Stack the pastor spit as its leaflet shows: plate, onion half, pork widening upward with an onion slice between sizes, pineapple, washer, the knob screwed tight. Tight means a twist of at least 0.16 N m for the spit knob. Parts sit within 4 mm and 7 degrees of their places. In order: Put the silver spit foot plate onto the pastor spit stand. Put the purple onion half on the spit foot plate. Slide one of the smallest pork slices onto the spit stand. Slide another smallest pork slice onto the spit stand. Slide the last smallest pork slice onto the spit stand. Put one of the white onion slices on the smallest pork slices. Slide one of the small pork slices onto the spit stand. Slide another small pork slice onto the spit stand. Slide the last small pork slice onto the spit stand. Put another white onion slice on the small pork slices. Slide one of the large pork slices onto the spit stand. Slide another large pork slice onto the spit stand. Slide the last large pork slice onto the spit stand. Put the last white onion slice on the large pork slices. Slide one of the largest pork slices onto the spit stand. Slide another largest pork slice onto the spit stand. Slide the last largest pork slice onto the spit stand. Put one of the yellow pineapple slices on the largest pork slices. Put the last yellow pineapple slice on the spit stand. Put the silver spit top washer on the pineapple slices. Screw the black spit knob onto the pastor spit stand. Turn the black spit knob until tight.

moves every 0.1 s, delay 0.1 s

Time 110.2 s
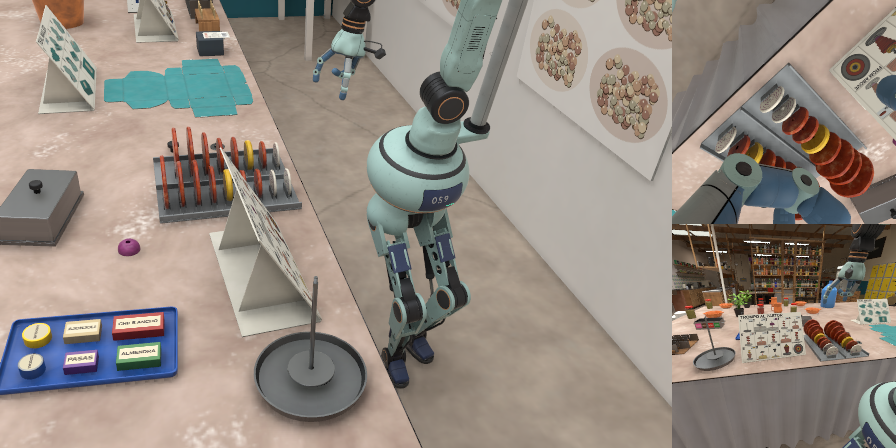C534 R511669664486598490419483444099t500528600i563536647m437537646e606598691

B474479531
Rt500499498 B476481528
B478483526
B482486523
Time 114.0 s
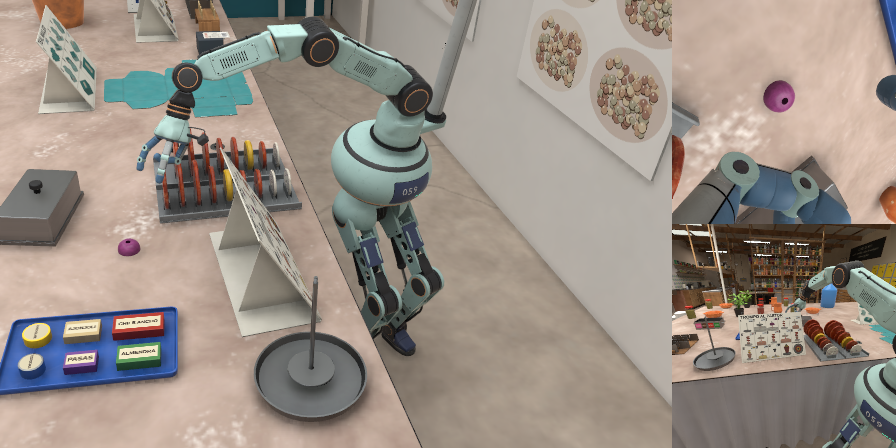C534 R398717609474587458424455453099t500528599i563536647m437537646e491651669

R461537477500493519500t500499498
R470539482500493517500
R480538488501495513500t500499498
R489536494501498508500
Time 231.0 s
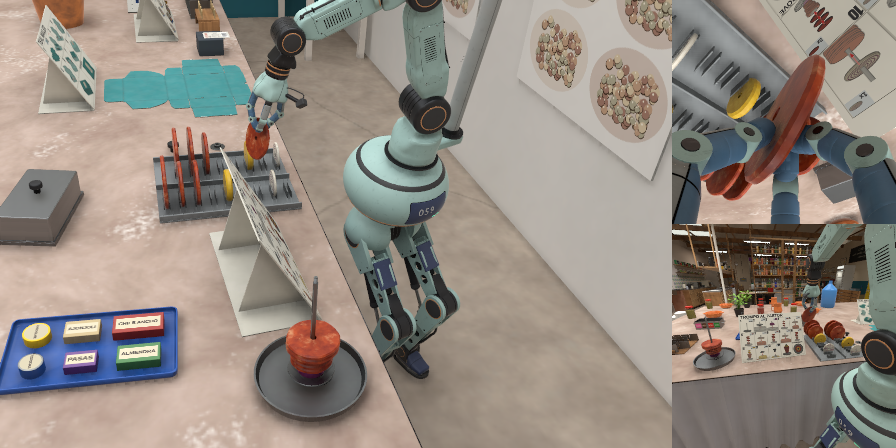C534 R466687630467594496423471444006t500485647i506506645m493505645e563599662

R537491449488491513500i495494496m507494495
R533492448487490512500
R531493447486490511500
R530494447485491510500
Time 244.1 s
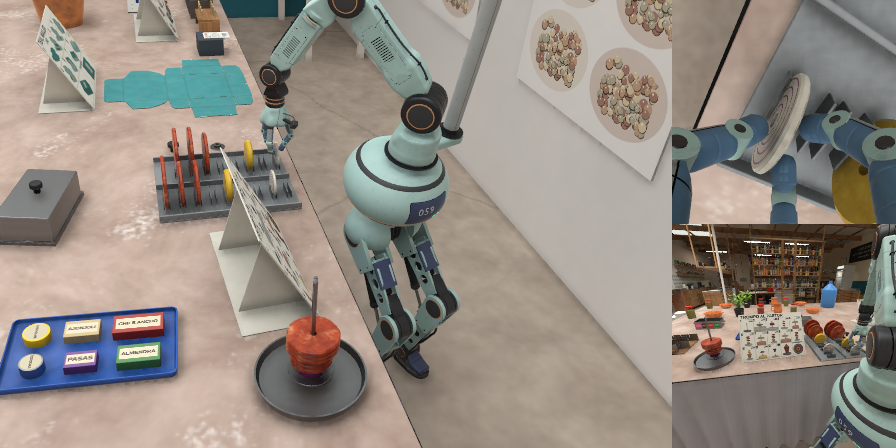C534 R465746717500600501404500474023t500480646i517510646m483510646e516618694

Rm504498500
Rt500504500i496498500m504498500
Rt500504500i496498500m504498500
Ri496498500m504497500
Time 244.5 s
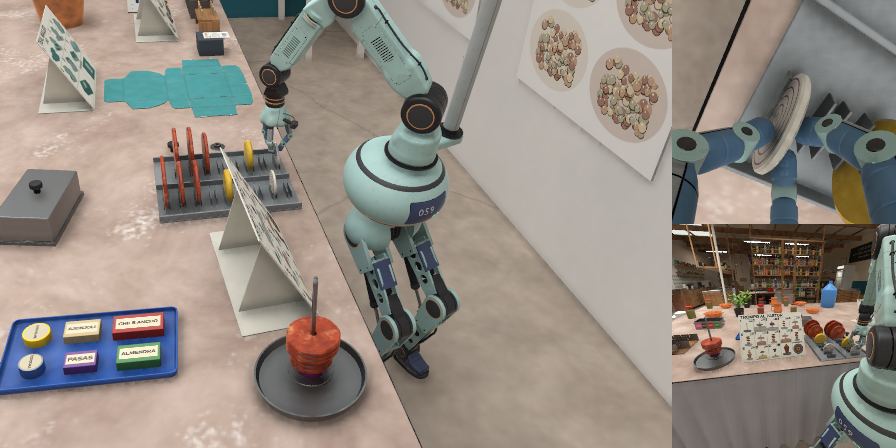C534 R465746717500600501404500474014t500484646i513507646m487507647e516618694

Rt500499500i496498500m504497500
Ri501500500m505497500
Rt500499500m505496499
Rm503498499
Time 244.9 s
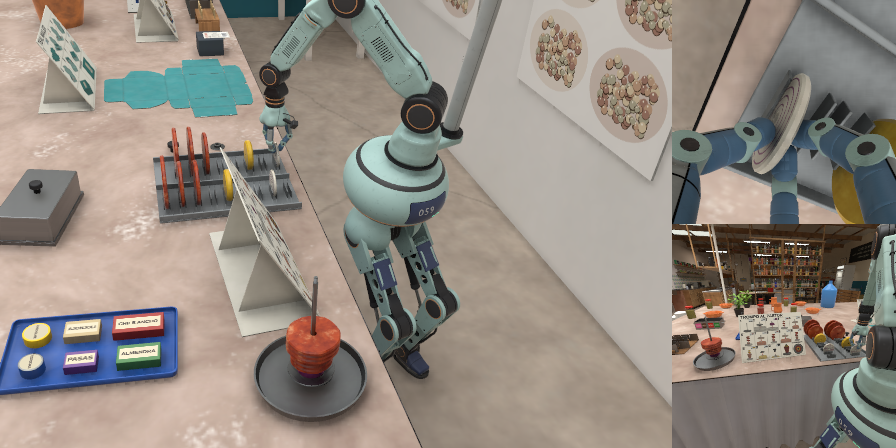C534 R465746717500600501404500474009t500484647i510506647m492505647e516617694

Rt500504498i495497498m504497497
Rt500508496i490494495m507495495
Rt500510496i488493494m509494494
Ri491495495
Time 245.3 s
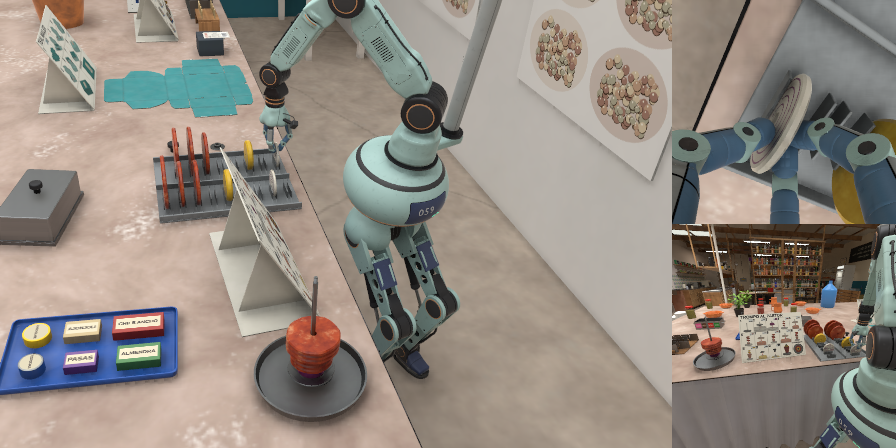C534 R465746717500600501404500474005t500485646i508505645m494504646e516618694

R500494500i493495496m508494495
R501483499i492495495
R502471494500499500500m508493494
R504461486501498501500
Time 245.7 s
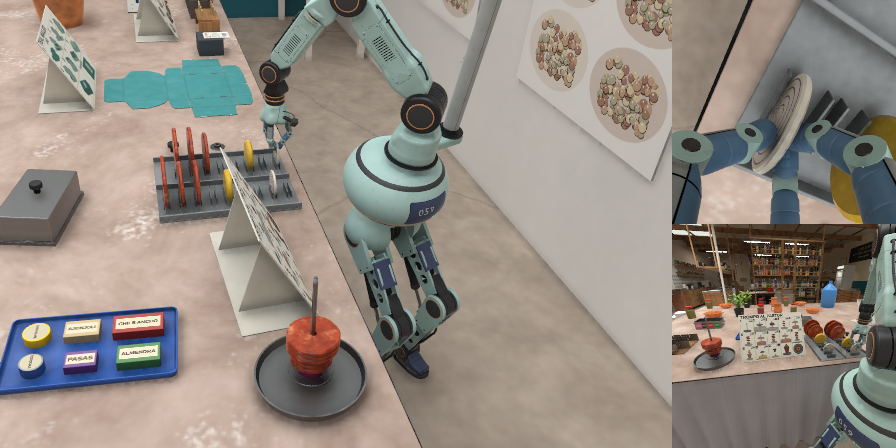C534 R465741717500600501404500473004t500486646i507505645m494504646e521614692

R508463472502496503500
R513474455503493506500
R517483444504490508500
R517486441504489509500m507493495
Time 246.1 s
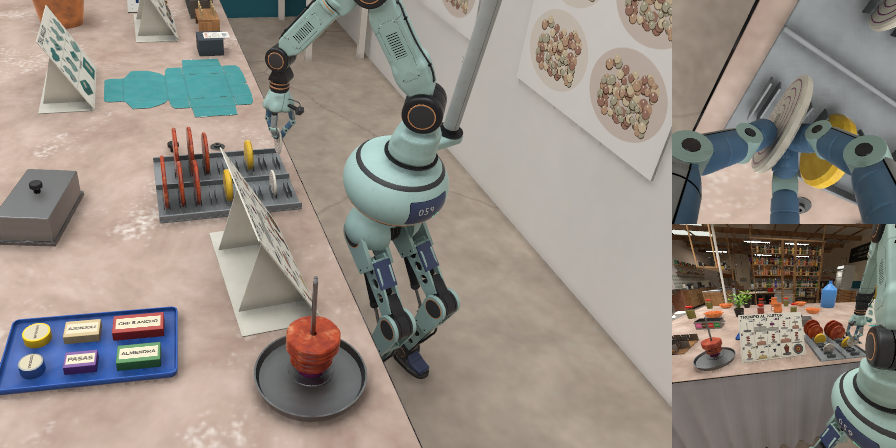C534 R469728702493600505406495465004t500486646i507505645m494504646e536605679

R516487442502488510500
R516487441501487511500
R516487442500487512500
R516488441498487512500
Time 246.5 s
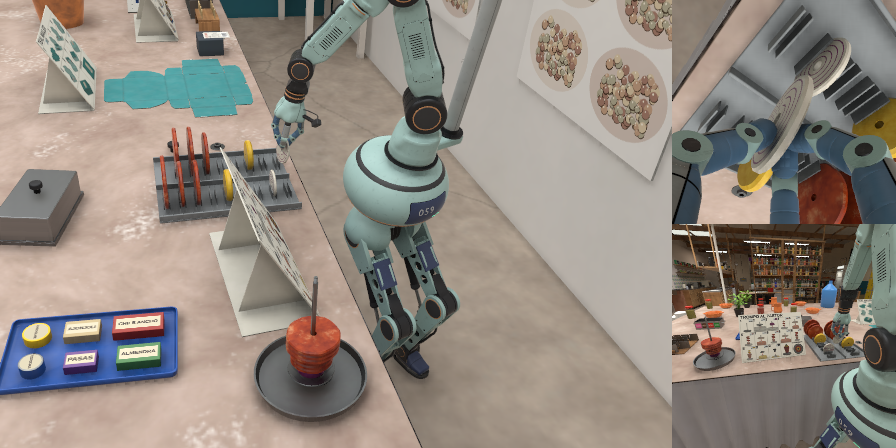C534 R475722675476597507416482448004t500486646i507505645m494504646e555600667

R515489441497487512500
R514489441496486512500
R513489440494486511500
R513489441493486510500
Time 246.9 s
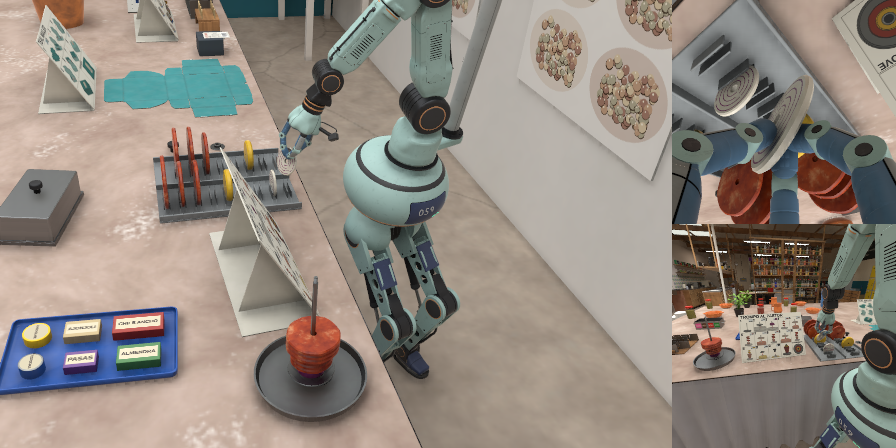C534 R481717649458590497433466434004t500486646i507505645m494504646e569598664

R513489441493487510500
R514489440492487509500
R515489438491487508500m506493495
R515489437490488508500
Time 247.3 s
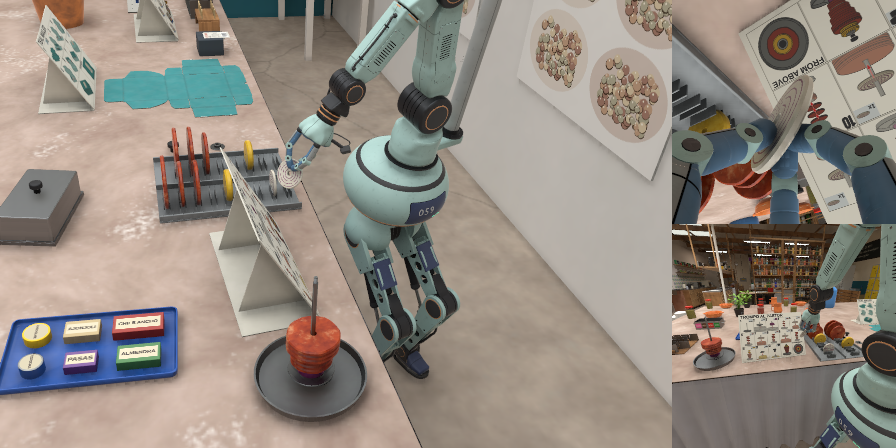C534 R485712627448583481450453427004t500486646i507505645m494504646e573598664

R515489438489489508500
R516489437488490507500
R517488436488490505500
R516489438488490505500
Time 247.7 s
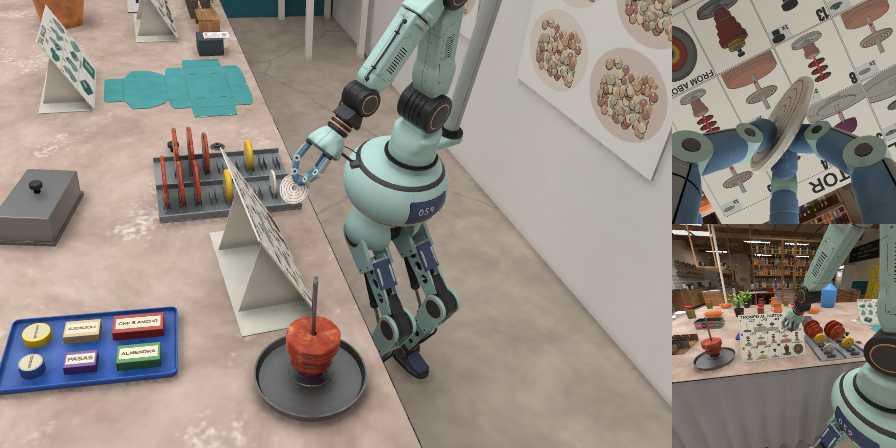C534 R491706596444571458471435430004t500486646i506505645m494504646e574599659

R514488438487491505500
R513488437487492504500
R512489439487493503500t500508495i493494495m506493496
R512488437485493503500
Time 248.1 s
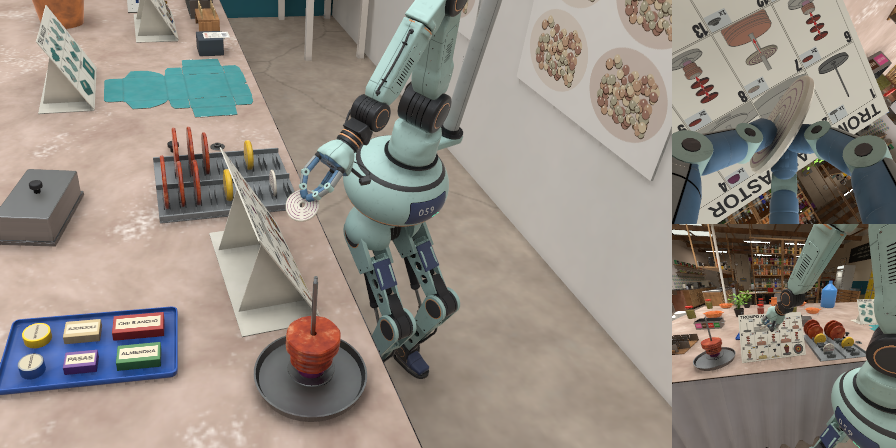C534 R497701569445558440484422439004t500486646i506505645m494504646e571602651

R510488438485493503500
R508488439485494503500
R507487438483494503500
R507487438483494502500
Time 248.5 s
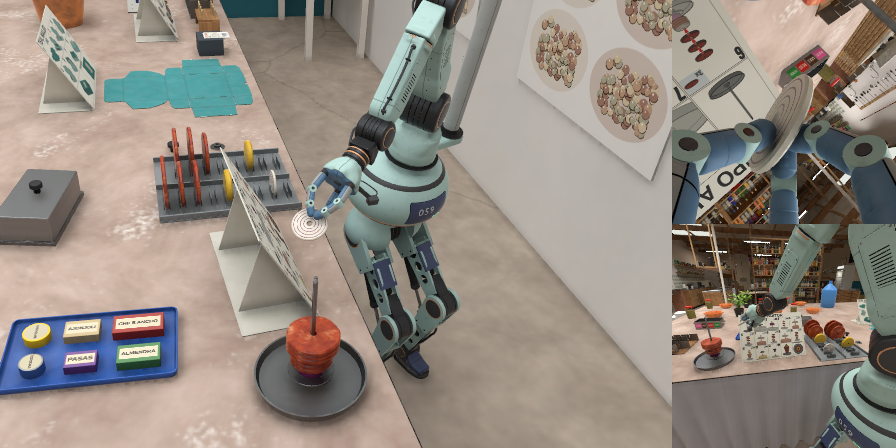C534 R501696545449544426491412454004t500486645i506504645m494503646e568607641

R506488439483495502500
R505488438482495502500
R504491440482495501500
R502494446484495501500
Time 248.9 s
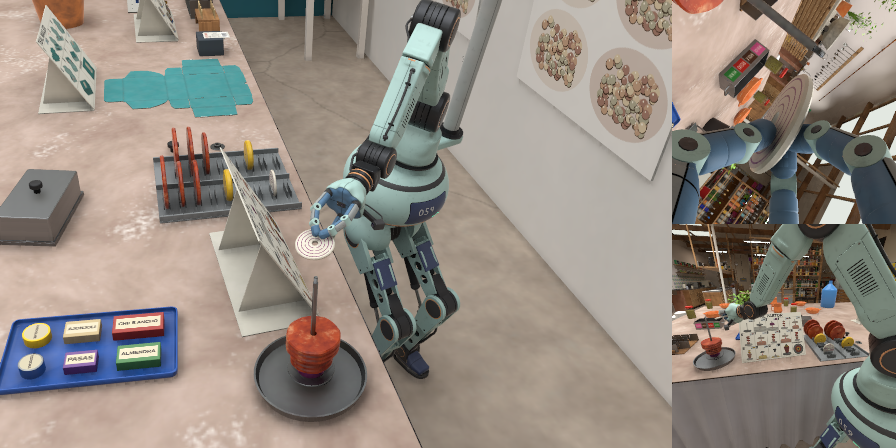C534 R504689518454522414497403477004t500486645i506504645m494503646e564616627

R501497457487496501500t500509496i493493495m505494496
R500500468489497501500
R500501480493498501500
hold
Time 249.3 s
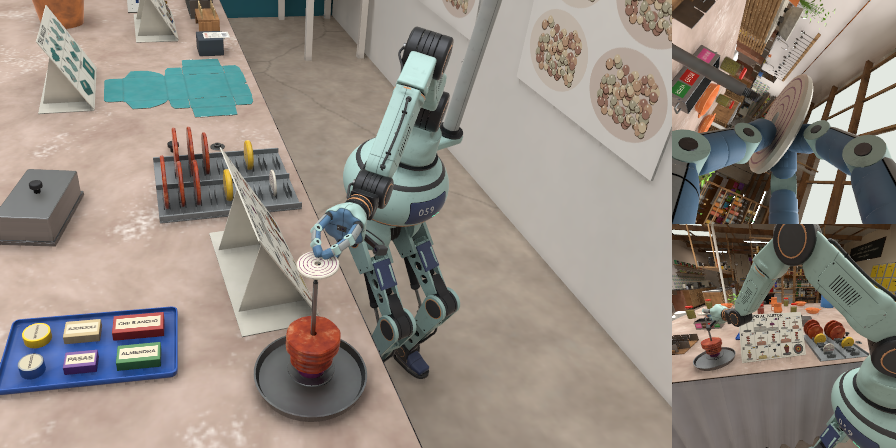C534 R505687498459504409499400497004t500485646i506504645m494503646e560628615

R498500499
hold
hold
hold
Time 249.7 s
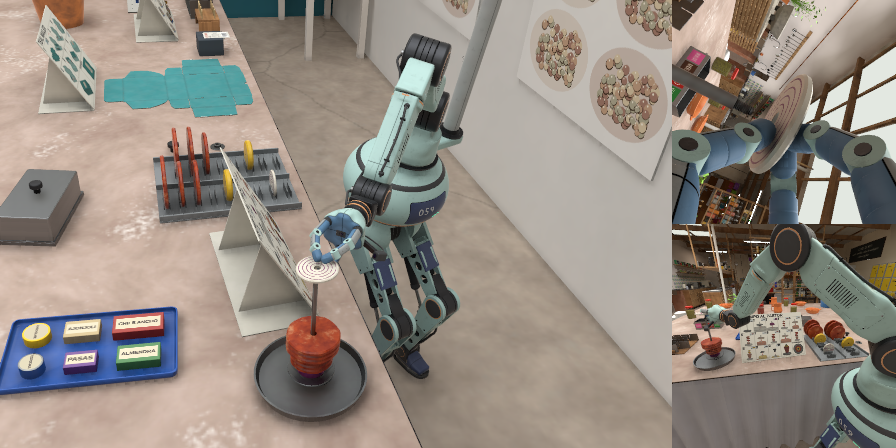C534 R505687496459501409500400499004t500485646i506504645m494503646e559630613

R500501500
R500503500500500501500
R499505500500500503500
R499505500500500503500
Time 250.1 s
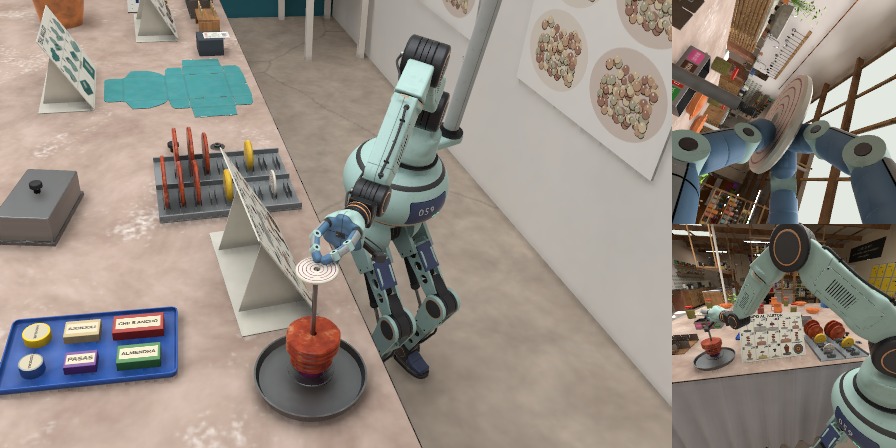C534 R505688496459500409502400499004t500485646i506504645m494503646e559631612

R499505501500500503500
R500505501500500503500
R500506500
R500506500i493492494m505495497
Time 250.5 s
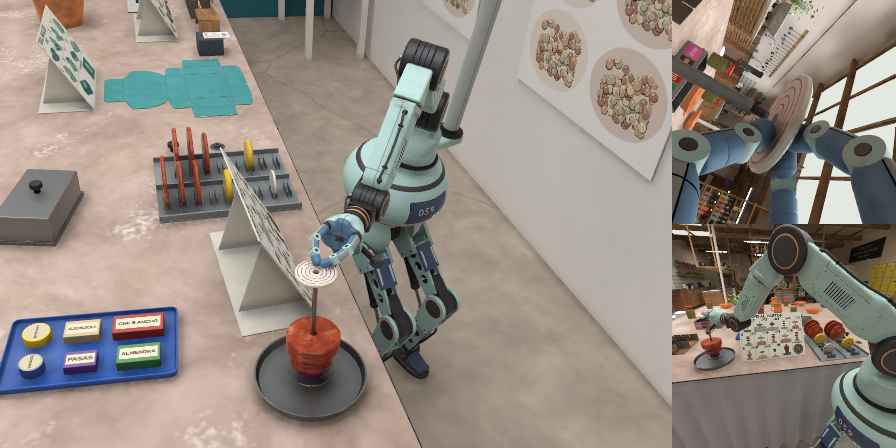C534 R504690496459499409505400499004t500485646i506504645m494503646e559632611

R500506500
R500506500
R500505500
R500505500
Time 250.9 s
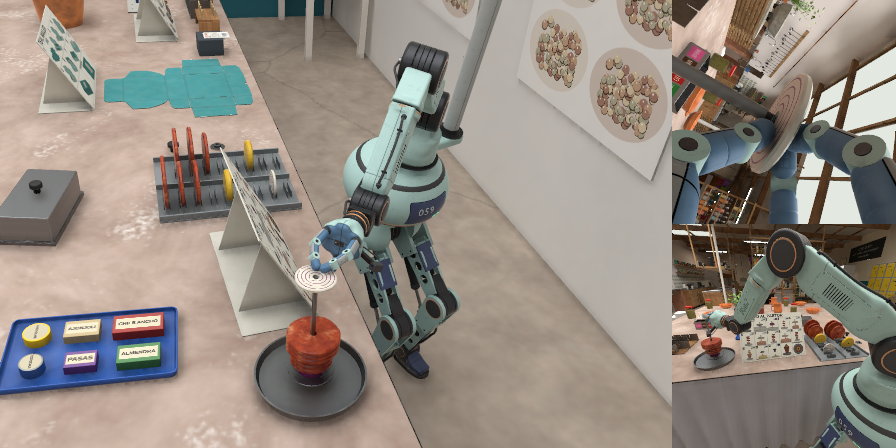C534 R504693496459499409505400499003t500485646i506504644m494503646e558634610

R500505500
R500506500
hold
hold
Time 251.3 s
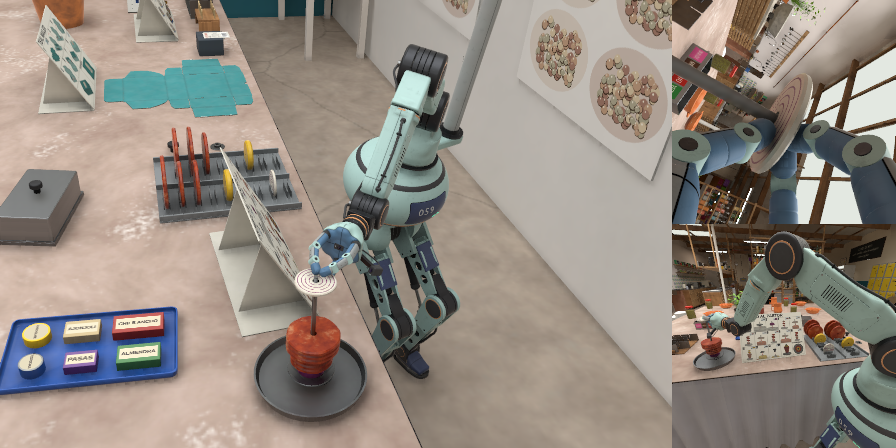C534 R504695496459499409505400499003t500485646i506503644m494503646e558635609

R500500500
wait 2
R500506500501500500500
R500515500503501499500
R500525500504501498500
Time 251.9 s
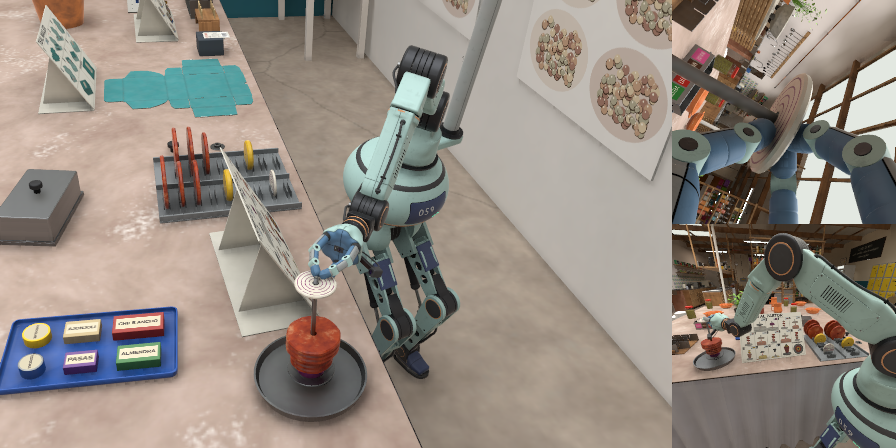C534 R504699496459501409504400497003t500485646i506503644m494503646e558637608

R500532500505500497500
R500534500505500497500
R500532500505500497500
R500526500504500497500
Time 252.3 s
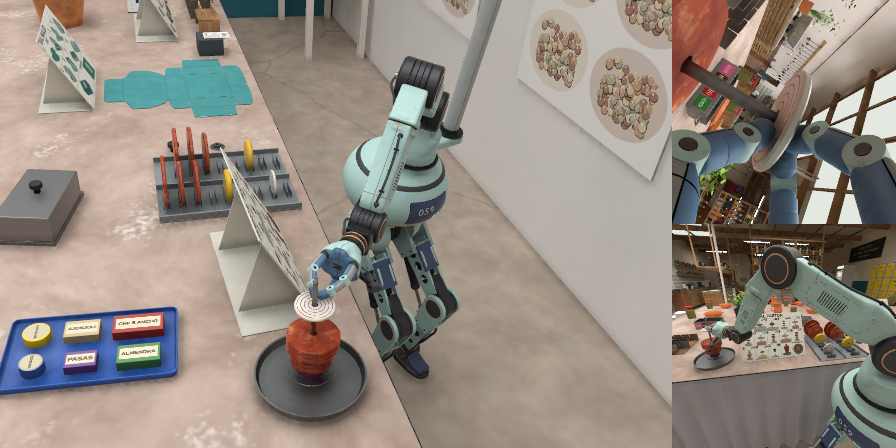C534 R504713496459510409500401489003t500485646i506503644m493503646e556642605

R500518500503500498500
R500511500
hold
hold
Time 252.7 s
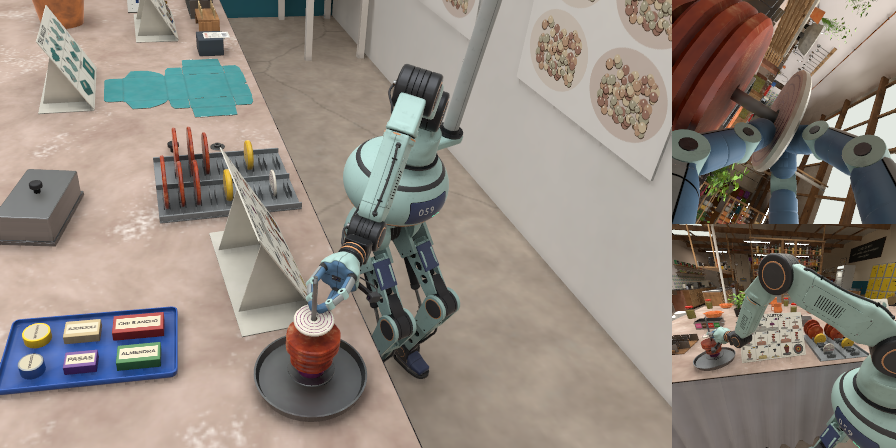C534 R504718496459513410498401487003t500485646i506503644m493503646e556645603

R500501500507500497500t500508496i495494496m504495497
R500503499514500494500t500504499i498497499m502498499
R501502500516501493500t500499500i501500500m499500500
R502503502516501493500t500498500i502501500m498501500
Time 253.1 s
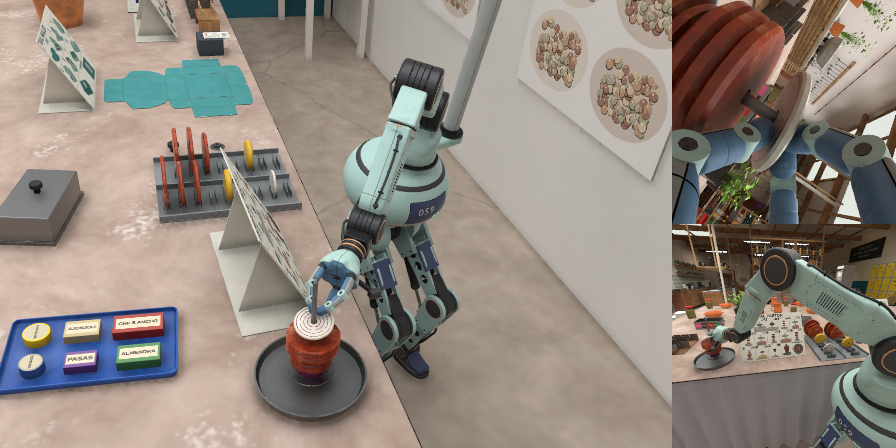C534 R504720496460530413491405471005t500484647i506503644m493504647e557640606

R502501505512500495500t500496500i504502500m496502500
R503500508507500497500t500490499i511507501m487508500
R504499510t500490500i512507502m487508500
R505500512501500500500i510506502
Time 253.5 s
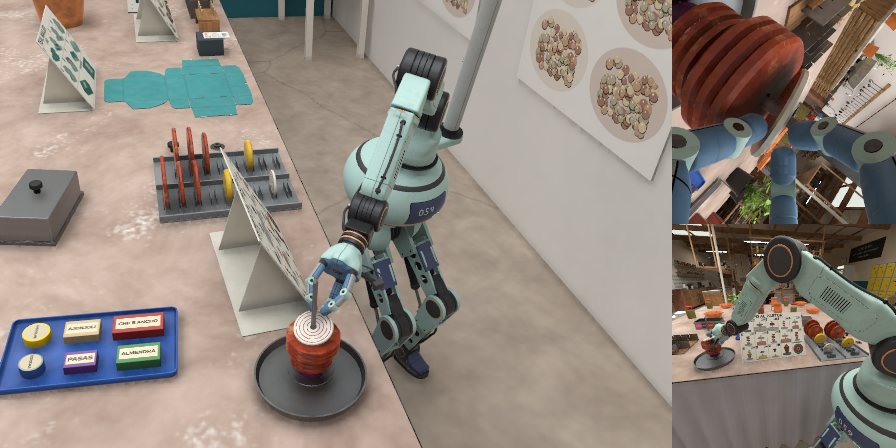C534 R506721499462542418486409460026t500474646i515509645m483509646e558636609

R505500513t500498500
R506500514t500502500i503502501
R508500518t500504500
R508498524501500500500t500503500
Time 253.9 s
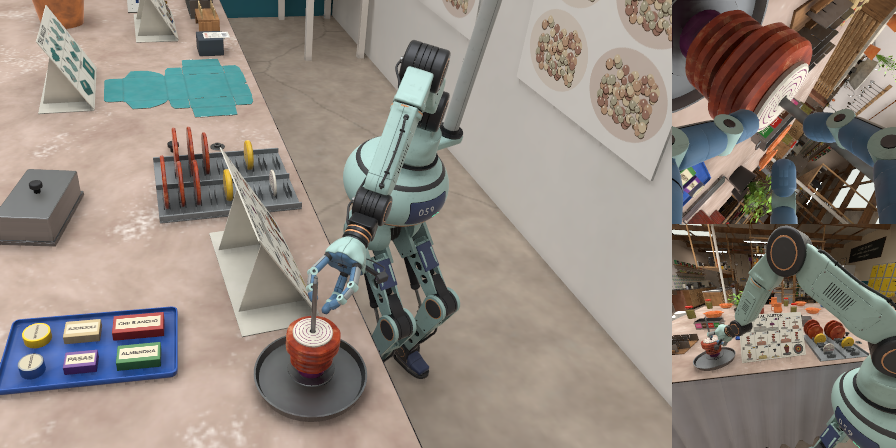C534 R508721505462542418486409460034t500473646i520512646m478512646e559633611

R501494530504501500500
R492490536506503500500
R485488544509504500500
R482489548511505500500
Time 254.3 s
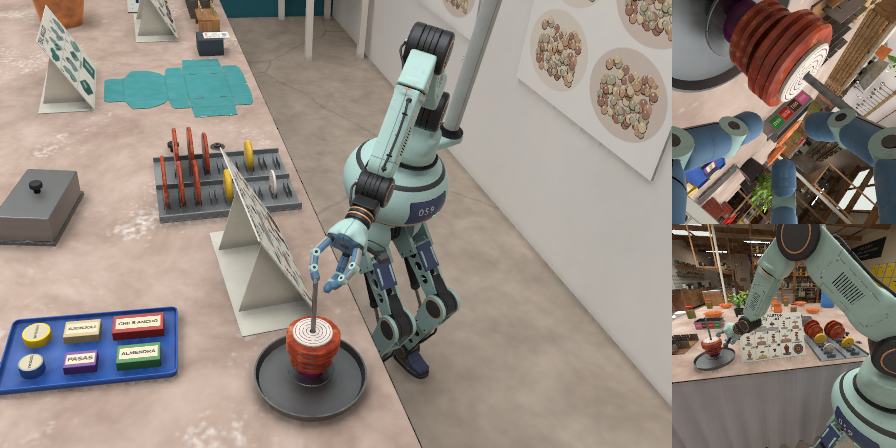C534 R507717522459549423485413453033t500475646i521512646m478512646e561622621

R480490551511506499500
R480492552511506499500
R479493553511507499500
R479494553510507498500
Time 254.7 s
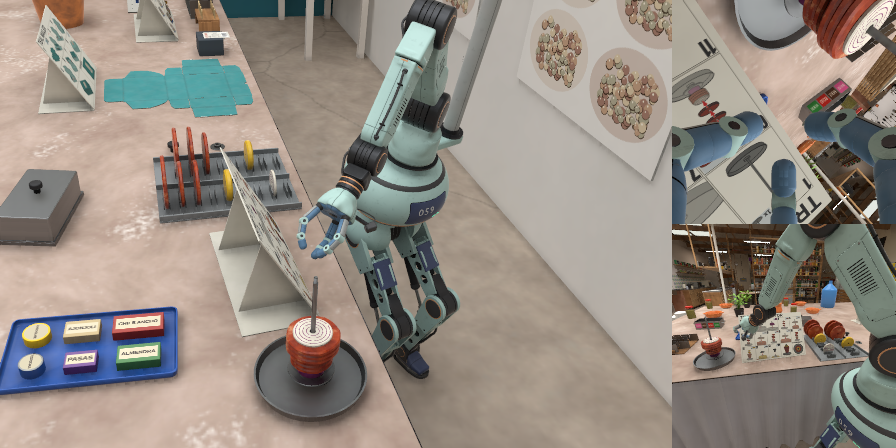C534 R499714542454559434480420443033t500475646i521512646m478512646e562614630

R479494552510508497500
R479495552510508497500
R479495553509508497500
R478496553509509497500
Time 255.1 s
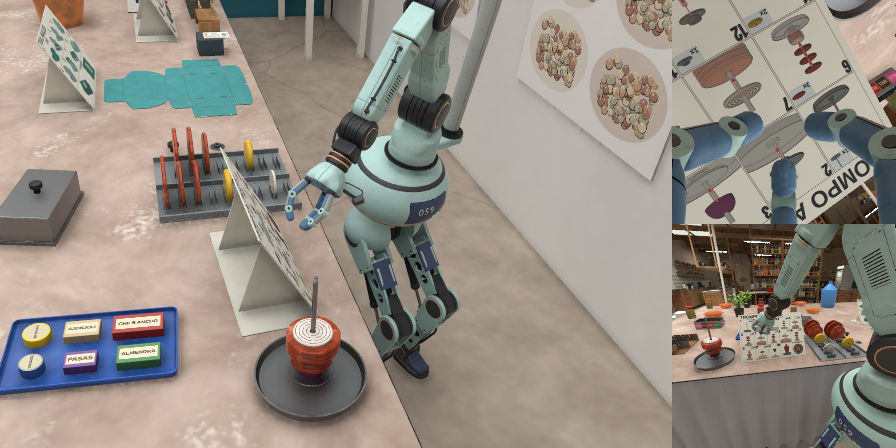C534 R491712566451570448470430435033t500475646i521512646m478512646e564607642

R477496555509510496500
R476496557509510495500
R475497559509511495500
R474498559508511494500
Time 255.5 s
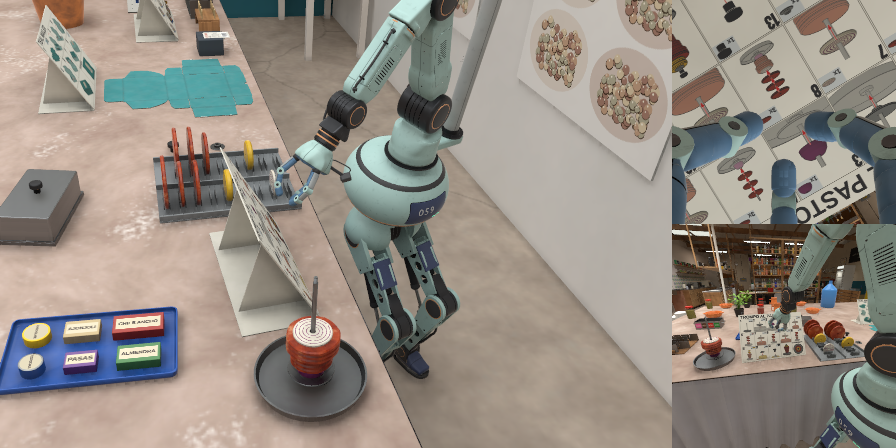C534 R483710590449578464457441432033t500475646i521512646m478512646e565603651

R474499558508511493500
R474499558508512493500
R473500557507513493500
R472500556506513492500
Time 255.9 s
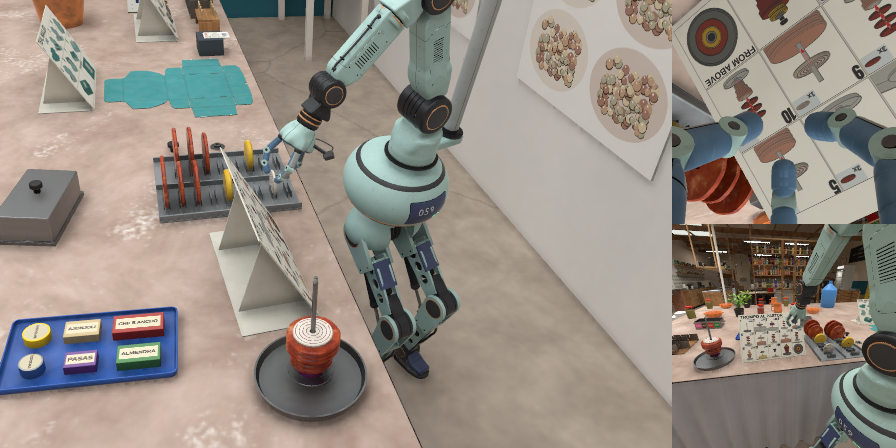C534 R473710616453586481440453435033t500475646i521512646m478512646e563601657

R471501555506513492500
R470502553505512492500
R468503553504512491500
R467504552503512490500
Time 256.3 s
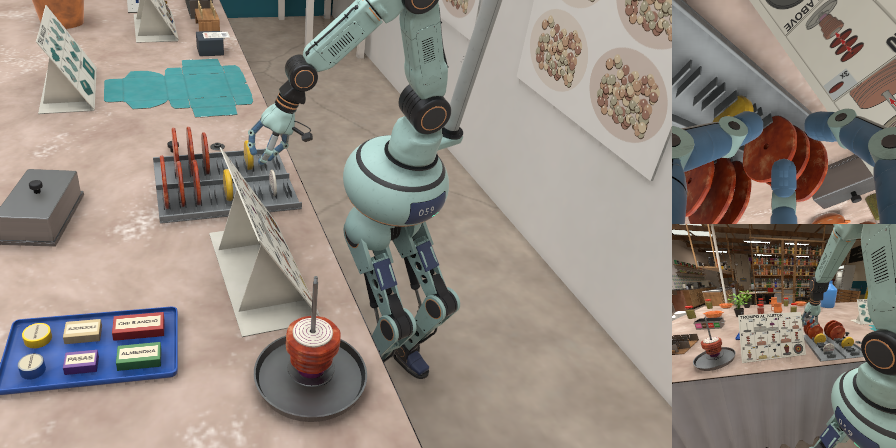C534 R461711640463593494424466445033t500475646i521512646m478512646e555602660

R464506552503511490500
R463507550502510491500
R461508549501510492500
R461509546500508493500
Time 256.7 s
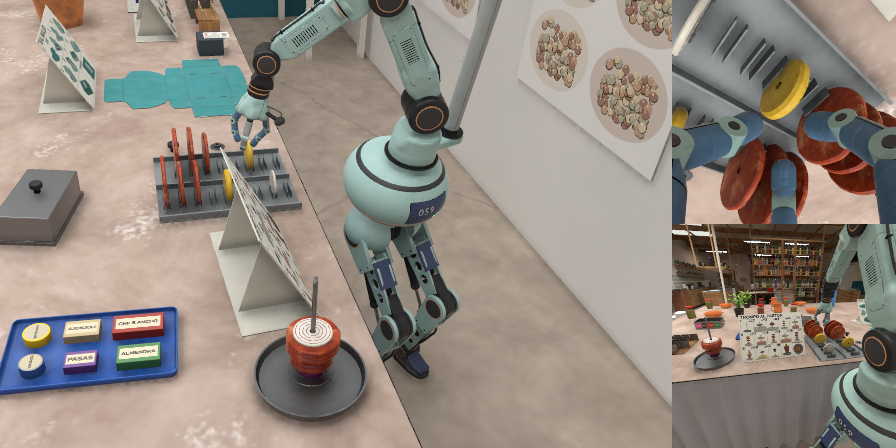C534 R446713663477597501412479457033t500475646i521512646m478512646e537606665

R460511545499507494500
R459512544498507494500
R458512543498506495500
R458513541498504497500
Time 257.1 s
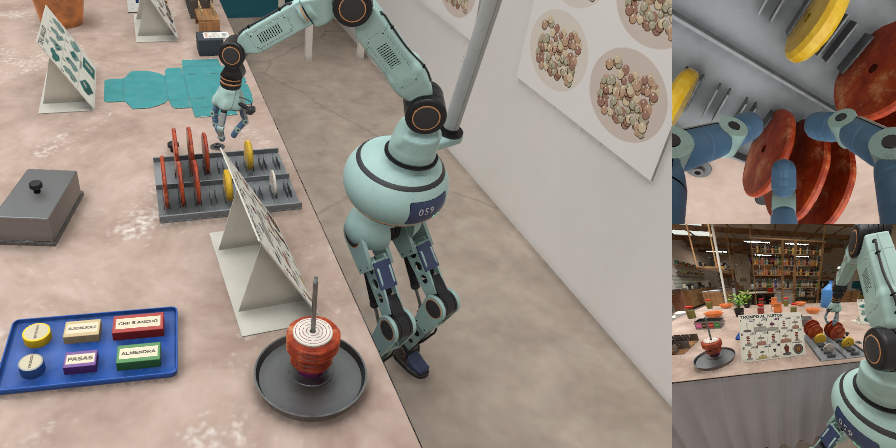C534 R429718683488599500406488467033t500475646i521512646m478512646e517616674

R462512537498503499500
R467511533499503500500
R475508525499503500500
R483506517
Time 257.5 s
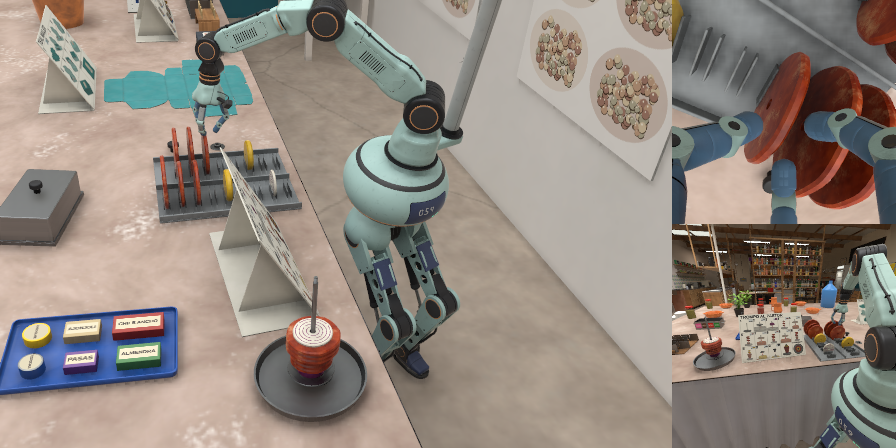C534 R413723700491600497404491473033t500475646i521512646m478512646e500634687

R492503508
R498501502500500501500
hold
hold
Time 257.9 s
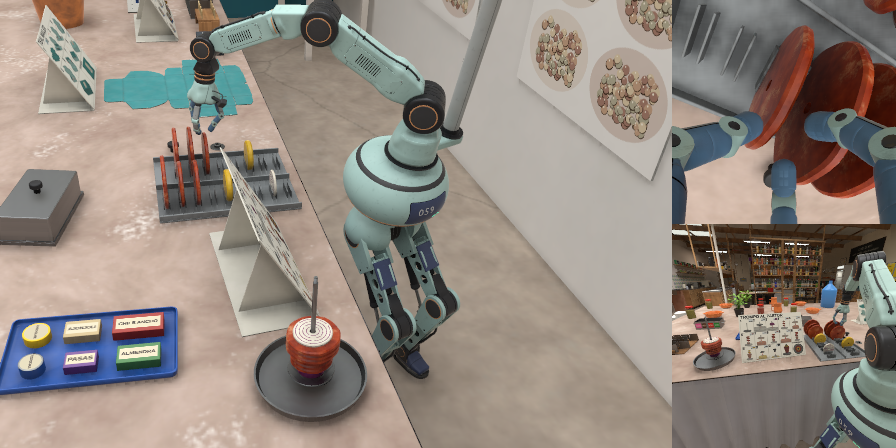C534 R411724702490599497404490473033t500475646i521512646m478512646e499636688

R500512499
R500523499
R499526499
R499521499
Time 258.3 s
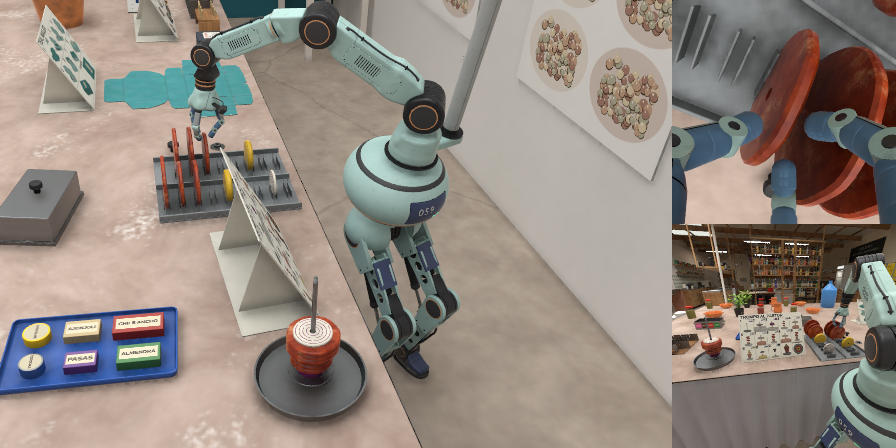C534 R411731702490599497404490473033t500475646i521512646m478512646e497637688

R500512499
hold
hold
Rt500504500i496497500m504498500
hold
